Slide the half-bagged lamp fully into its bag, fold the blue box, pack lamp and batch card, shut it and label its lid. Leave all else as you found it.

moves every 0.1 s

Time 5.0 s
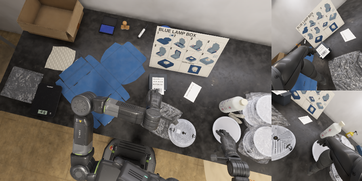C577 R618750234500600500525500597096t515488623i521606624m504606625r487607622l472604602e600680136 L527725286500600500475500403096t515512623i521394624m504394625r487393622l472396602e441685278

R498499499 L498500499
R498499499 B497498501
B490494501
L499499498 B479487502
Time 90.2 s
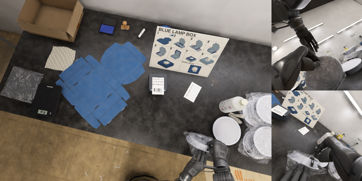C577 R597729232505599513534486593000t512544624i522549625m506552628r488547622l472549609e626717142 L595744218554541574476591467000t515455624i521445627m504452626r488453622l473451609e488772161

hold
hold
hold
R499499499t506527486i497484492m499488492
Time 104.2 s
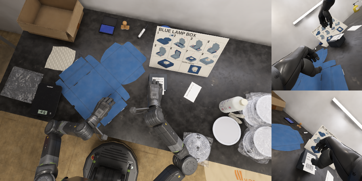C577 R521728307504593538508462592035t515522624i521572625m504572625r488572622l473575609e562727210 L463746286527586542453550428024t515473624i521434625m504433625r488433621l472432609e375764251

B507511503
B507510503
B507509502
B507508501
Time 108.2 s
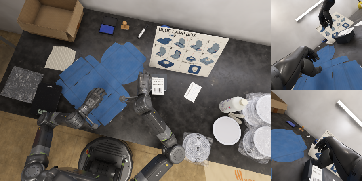C577 R508729321503593538508462592035t515522624i521572625m504572625r488572622l473575609e549727224 L451746300527586542453550427024t515473624i521434625m504433625r488433621l472432609e363764264

hold
hold
hold
L501501501
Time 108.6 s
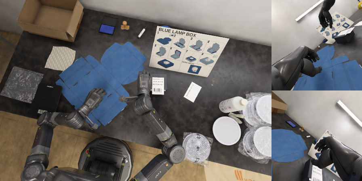C577 R508729321503593538508462592035t515522624i521572625m504572625r488572622l473575609e549727224 L451746299527586542453550427024t515473624i521434625m504433625r488433621l472432609e363764264

hold
hold
L501501502
hold
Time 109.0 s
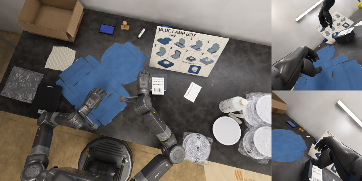C577 R507728321503593538507462592035t515522624i521572625m504572625r488572622l473575609e549727224 L451746299527586542453550427024t515473624i521434625m504433625r488433621l472432609e363764264

hold
hold
hold
hold
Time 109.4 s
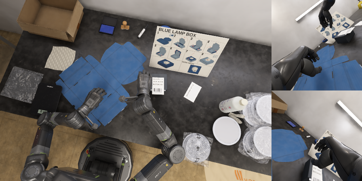C577 R508728321503593538507462592035t515522624i521572625m504572625r488572622l473575609e549727224 L451746300527586542453550427024t515473624i521434625m504433625r488433621l472432609e363764264

R502502502 B499499500
L502501502 B498497500
R503502502 L503502502 B496496500
B500500500
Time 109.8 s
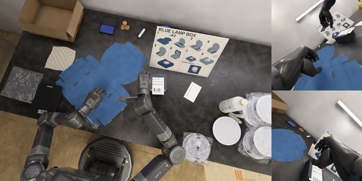C577 R508729320504593537507462592035t515522624i521572625m504572625r488572622l473575609e550727223 L451746299527586543454551427024t515473624i521434625m504433625r488433621l472432609e364764263

hold
hold
Le493494502
Le485482507
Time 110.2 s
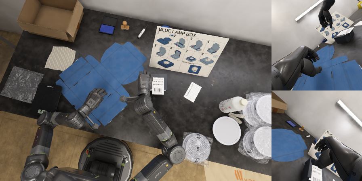C577 R508729321503593537507462592035t515522624i521572625m504572625r488572622l473575609e550727224 L451747300527587542453550427024t515473624i521434625m504433625r488433621l472432609e364764264

L501499501e477469512
R502501500 L502501500
hold
hold
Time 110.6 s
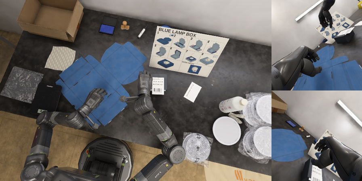C577 R508729321503593538507462592035t515522624i521572625m504572625r488572622l473575609e550727224 L451746300527586542453550427024t515473624i521434625m504433625r488433621l472432609e363763265

hold
hold
R501501501 L501500501
R501495501e493505505 L501495500e503504494
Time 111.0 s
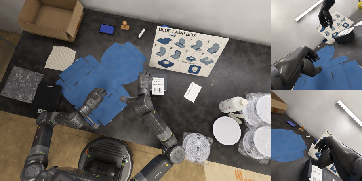C577 R508729321503593538507462592035t515522624i521572625m504572625r488572622l473575609e550727223 L451746300527586542453550427024t515473624i521434625m504433625r488433621l472432609e363763265

R500485500e485509508 L501486500501500500500e511506485
R500478499501500500500e478508508 L501478499e516503478
R502479500e476504506 L501478500e515499476
R503488502e476505506 L502486501e514501477
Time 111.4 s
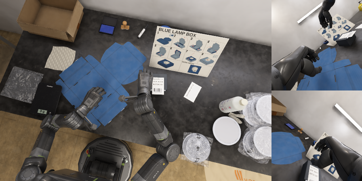C577 R508720320503592539507461592035t515522624i521572625m504572625r488572622l473575609e544730226 L451738299527586543453551428024t515473624i521434625m504433625r488433621l472432609e370763259

R502499503498500500500e479511508 L502497503499500501500e512508482
R501504503e485511507 L501503503e508509489
L501503502499500500500
hold
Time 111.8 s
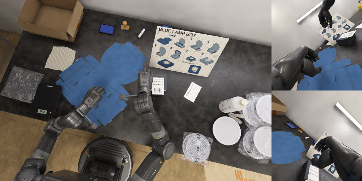C577 R508721321503593537507463593035t515522624i521572625m504572625r488572622l473575609e538734227 L451738300527587542453550427024t515473624i521434625m504433625r488433621l472432609e374765254

L502499500
hold
Le490495504
Le477483512
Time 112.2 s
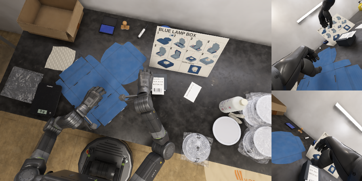C577 R508720321503593537507463592035t515522624i521572625m504572625r488572622l473575609e538733227 L451738300527586542453550427024t515473624i521434625m504433625r488433621l472432609e374765254

L501500501e467471519
Le463464520
Le466461518
Le468459516
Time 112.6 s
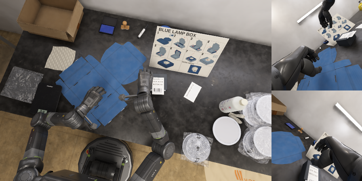C577 R508720321503593537507463592035t515522624i521572625m504572625r488572622l473575609e538733227 L451738300527586543453550427024t515473624i521434625m504433625r488433621l472432609e362752262

Le472458513
Le474457511
Le478456509
Le481457507
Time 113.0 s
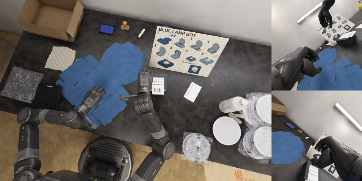C577 R508720321503593537507463592035t515522624i521572625m504572625r488572622l473575609e538733227 L451738300527586542453550427024t515473624i521434625m504433625r488433621l472432609e353735267

Le486467504
hold
hold
hold
Re502495500
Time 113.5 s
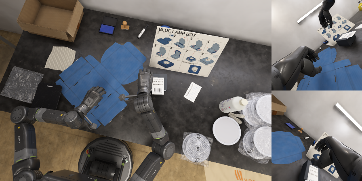C577 R508720321503593537507463592035t515522624i521572625m504572625r488572622l473575609e538733227 L451738299527587542453550427024t515473624i521434625m504433625r488433621l472432609e351727268

Re509486497
Re515478494
Re516474492
Re514474492
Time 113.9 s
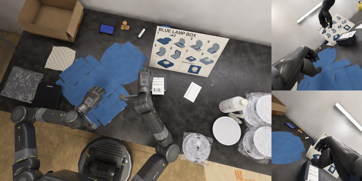C577 R508720321504593537507463592035t515522624i521572625m504572625r488572622l473575609e543727225 L451738299527587542453550427024t515473624i521434625m504433625r488433621l472432609e351727268

Re512473493
Re511473493
Re507479496
hold
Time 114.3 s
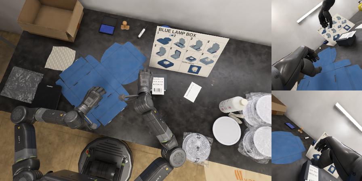C577 R508720321504593537507463592035t515522624i521572625m504572625r488572622l473575609e548717221 L451738300527586542453550427024t515473624i521434625m504433625r488433621l472432609e351727268

hold
hold
hold
R494512502t500501500r500499500l500499500 L497507522499500501500t500499500l500501500
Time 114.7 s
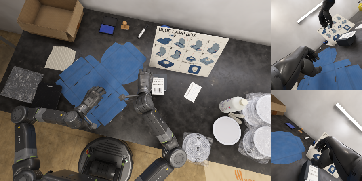C577 R508720321504593537507463592035t515522624i521572625m504572625r488572622l473575609e548717221 L451738300527586542453550427024t515473624i521434625m504433625r488433621l472432609e351727268

R487522503t500505500i500496500m500496500r500495500l500495500 L492512543498500501500t500495500i500504500m500504500r500504500l500505500
R482530505501501500500 L488517558498499501500e484499494
R482529505i500496500r500495500l500495500 L488516557498500501500t500495500i500504500m500504500r500504500l500505500
R482529504t500504500i500496500m500496500r500495500l500495500 L489515556498500502500t500495500i500504500m500504500r500504500l500505500
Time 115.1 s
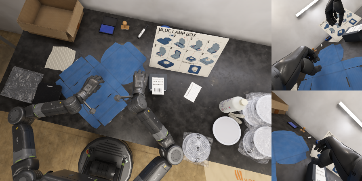C577 R501731322504592538508462592027t515527624i521568625m504568625r488566622l472569609e546722223 L446744321525588539452547426015t515468624i521438625m504437625r488437621l472437609e347727267

R483529503i500496500r500495500l500495500 L490515556498500502500t500495500i500504500m500504500r500504500l500505500
R483529503t500504500i500496500m500496500r500495500l500495500 L490515556498500501500t500495500i500504500m500504500r500504500l500505500
R483530503500501500500t500504500i500496500m500496500r500495500l500495500 L489516557498500501500t500495500i500504500m500504500r500504500l500506500e507496503
R483528504i500496500m500496500r500495500l500495500 L489515556498500501500t500495500i500504500m500504500r500504500l500506500e511493505
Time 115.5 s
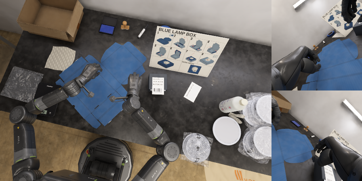C577 R494742323504592538509461592017t516531624i521563625m504563625r488560622l472563609e543728225 L441750342524590536451543424004t515462625i521443625m504442625r488442621l472444609e350726268

R482528504t499504500i500496500m500496500r500495500l500495500 L490515556t500495500i500504500m500504500r500504500e516493507
R483530504500501501500t499504500i500496500m500496500r500495500l500494500e488512508 L490515556499500501500t500496500i500505500m500504500r500504500
R483528504t500504500i500496500m500496500r500495500l500494500 L490516555498499502500i500505500m500504500r500504500
R485526503501501500500t500504500i500495500m500496500r500495500l500494500 L491513551t500499499i500501500m499500500r500504500
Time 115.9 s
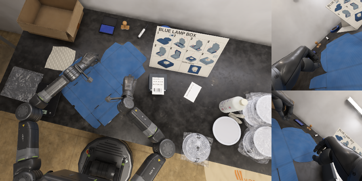C577 R486753324504592539510461592008t515535624i521558625m504559625r488554622l472556609e539733227 L436756364522592534451540423000t515458625i521447626m504447625r487447621l472447609e359723272

R486523502t500504500i500495500m500496500r500496500 L492512546499500501500t500490497i499504498m500502499
R490519502t500504500i500495500m500496500 L494509537499500501500t502480492i499510496m500504498
R494511502t500504500i500495500m500496500 L497506521t503475488i499513494m501506497
Rt500505500i500496500m500496500 Lt502485494i499509497m500503499
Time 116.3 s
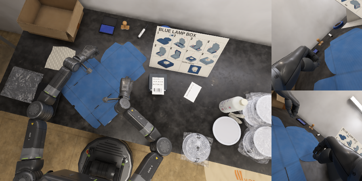C577 R482759325504592539510461591000t515540624i521553626m504554625r488551622l472553609e535737228 L434759375521592532451538422000t515453623i522446626m504448624r487449621l472447609e374723274

Rt500501499i500499499m501500500 Lt501496498i499504498m500501500
Rt501511496i499494497m501498499 L502500501t500501500i499502499m500499500
Rt502521491i499488495m501495498
Rt503526488i498485494m500493497
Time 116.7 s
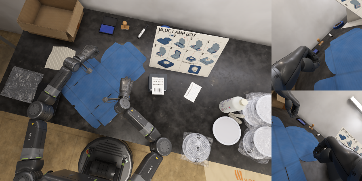C577 R482759325504592539510461591000t514545623i522552625m505552624r488551622l472553609e535737228 L434759375521592533451539422000t514455624i521446626m504447625r488449621l472447609e374723274

Rt502515494i499489496m500496498
Rt502505498i500494498m500499500 Lm500501500
R502501501t502499500i503496499m500501500
R503502502i501497499 L502502501
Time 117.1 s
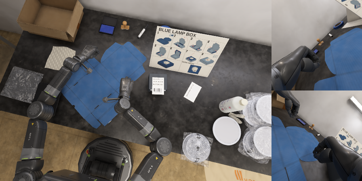C577 R482759325504592539510461591000t514544623i521552626m504552625r488551622l472553609e535737228 L434759375521592533451539422000t514456624i521446625m504447625r488449621l472447609e375723274

R503503502 L503502502
hold
Rm500499500 L502501501
hold
hold
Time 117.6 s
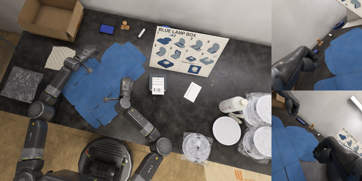C577 R483759325504592539510461591000t514542623i522552626m504552625r488551622l472553609e535737228 L434759376521592533451539422000t514456624i521446625m504448625r488449621l472447609e376723274

R501516500 L501516500
R500531500 L500531500
R500541499 L500541499500500500500
R500536500e494514497 L500537500
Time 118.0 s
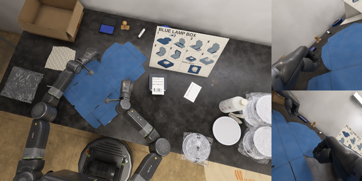C577 R483770325504592539510461591000t514542623i522552626m504552625r488551622l472553609e534742227 L434770375521592533451539422000t514456624i521446625m504448625r488449621l472447609e377728273

R500528500 L501529500
R500519501 L502520500
R497511501 L502510497
R492504503 L502505492
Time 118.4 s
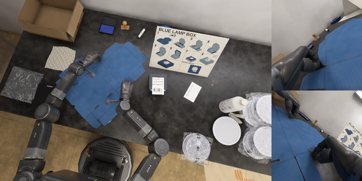C577 R482777325504592539510460591000t514543623i522552626m504552625r488551622l472553609e533745226 L434777374521592533451539422000t514455623i521446626m504448625r488449621l472447609e379732272

R489502504t502506498i499495499m500499500 L503503489
R491502504t503517493i499489496m500496498 L503503489e478498500
R498502505t504526487i498484493m500493497 L504502493t502489495i500508497m500503498
R507501507500499500500t504522489i498486493m500494497 L505502497500499501500t503479490i499514495m500506497
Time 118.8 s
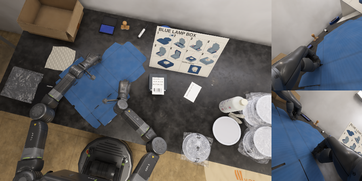C577 R479777326504592539510461591000t514548621i524548625m504550624r488551622l472553609e530746227 L435777371521592533451539422000t514453623i522446625m504448624r488449621l472447609e373731272

R515501510500498500500t502512495i497493497m500498499 L508502499500498500500t503478489i499514494
R521501511499497500500t501499500i497501500m501500500 L509501497500497500500t502487495i499509497m500504499
R522501508499496501500t500494502i499503502m501501501 L506502489499497500500t502489495m501503499r500503500l500503500
R521501505500495501500 L502502481499496501500t504480489i497513494m501506497
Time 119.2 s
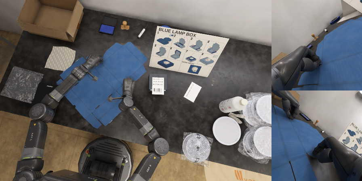C577 R486777330502592539506461592000t513548621i522551626m504552625r488551622l472553609e533744227 L437777368520592534454539420000t514451622i523446626m504447625r487451621l472448609e372731272

R518502502500495500500t501495501 L499502476500495500500t504477488i497515493m501507496
R516502501500495500500e510493496 L499502476500495500500r500498500l501498500
R512502501500496500500t500495500m499501500e508493497 L500502480500496500500t504479489i497516493
R509502500 L500502485499497501500r500501500l500501500
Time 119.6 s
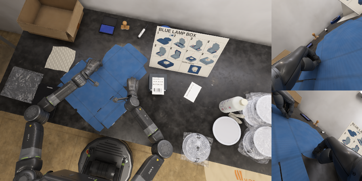C577 R490777330500592539501461592000t513547621i522550626m504551625r488551622l472553609e538741224 L437777361518592536459540418000t514447620i523448625m504444626r487450621l473448609e363735270

R506501501500499500500i501501501m499502501 L500502491r500502500l500502500
R503501501t500496501
R501501501
Rt501508498i499495498m500498499 Lt504489494i497511495m501509496
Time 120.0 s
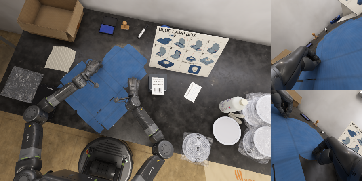C577 R492777330500592539500461592000t513545620i523550626m503553625r488551622l472553609e538741224 L437777358517592536460539417000t513447620i523448625m504444626r487452621l472450609e361736269

Rt503518492i498490495m501494497 Lt502497498i498506498m500506497
R501499501t503514495i498493497m501496498r500502500l500502500 L500498501t502501499i500503499m500504498r500498501l499498500
R501494501t503497500i499505500m500506500r499508500l499509501 L499492501t501512501i501493501m500496499r499489501l498490501
R500489500t502479504i499523503m499515501r499518500l500517500 L499487504t502522502i501484502m500488499r499477502l499482501
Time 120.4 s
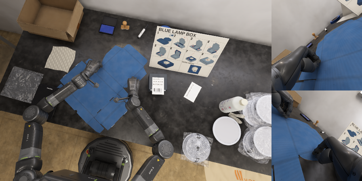C577 R492775330500592539500461592000t512547620i522548625m503556625r487555622l472558610e538741224 L436775358517592535459539417000t513453621i523445626m504443625r487446622l471445610e361735269

R498487498499501500500t502473504i500524502m499517500r500516500l499517500 L500485508500500500500t501527503i501484502m500488500r500483500l500481500e499488503
R496490496497501501500i500520501m501514500r501509500l501512499 L502490512501501500500t500522502i500485500m500488500r501491499e504489504
R493493495496502501500t501488501i499510499r501507500l501507499 L503494516i499493499r501494499l501493499
R491496494496503500500t501497501i499503499m502502500 L503497517t500505501l501495499
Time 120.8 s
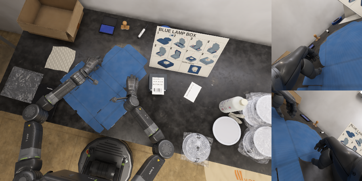C577 R489771328500593536502464593035t514522624i522571626m504572625r488570622l472573609e539738225 L437771363517592536459540418035t514478623i522428626m504429625r488430622l472428609e363731271

R490498493496503500500 L503497518500501499500
R491498493496503500500 L502497517501502499500
R492498493495503500500 L502498517t501499500i499501499
R493501494496502500500 L503500514t501499500
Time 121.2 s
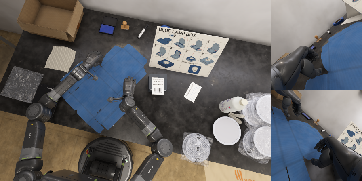C577 R485770325502595530506470595035t515522625i521572625m504572625r488573622l473574609e537738226 L437770370519591536458541419036t514479624i522428626m504428625r488428622l472425609e369729272

R496506497 L502507508
R499512500 L501511503
R501513501 L500513500
R499511501 L502510499
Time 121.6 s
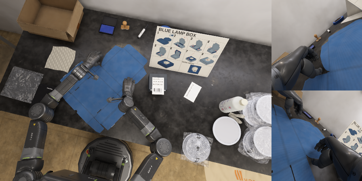C577 R485774324502596529506471595035t515522625i521572625m504572625r488573622l473574609e536739227 L437774371519591536458541419035t515478624i521428625m504428625r488428622l472425609e372730272

R497506502 L503506496
R494502503 L504502493
R493501503 L503502492
R493501502t501499500 L502502494
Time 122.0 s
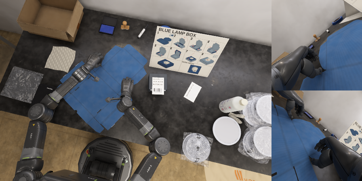C577 R482775325502596529506471595034t514522625i521572625m504572625r488573622l473574609e534740228 L438774368519591537458541419034t515477624i521428625m504428625r488428622l472425609e370732272

Lt501501501
L502501499t501502501
Lt501503501
hold
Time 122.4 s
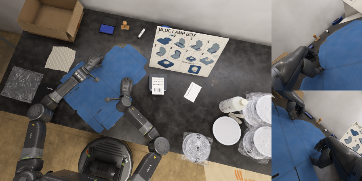C577 R481775325502596529506471595034t515522624i521572625m504572625r488573622l473574609e533740228 L438774367519591536458541419033t515476624i521428625m504428625r488428622l472425609e369732271

R502501501 Lt501504500
R503501504 L501502502
R504501507 L501502503
R505501512500499501500t500499500 L500502506500499500500t501504501
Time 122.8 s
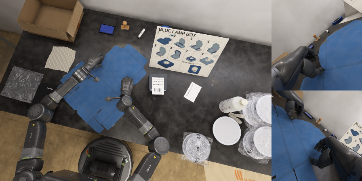C577 R482775326502596529506471595035t515522624i521572625m504572625r488573622l473574609e533740229 L438774368519591536458541419035t516478624i521428625m504428625r488428622l472425609e370732271

R506501515500498501500e495494507 L499502508500498500500
R507502518500498500500 L498503509500498500500t499502501
R507502518500498500500 L497503509500498500500
R506502518500498500500 L497503509500498501500t497501500
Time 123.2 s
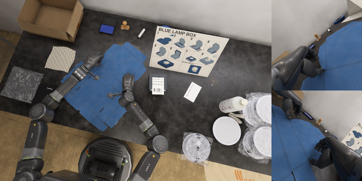C577 R484775333501596529503471596036t516521624i521572625m504572625r488573622l473574609e531738231 L437774370518591537460541418036t517479625i521428625m504428625r488428622l472425609e372731272

R507502518500498500500 L498503509500498501500
R506502518500498500500t499501500 L498503508500497500500
R508502517500498500500 L498503507t497501500
R512502513500497500500 L501504502500497500500
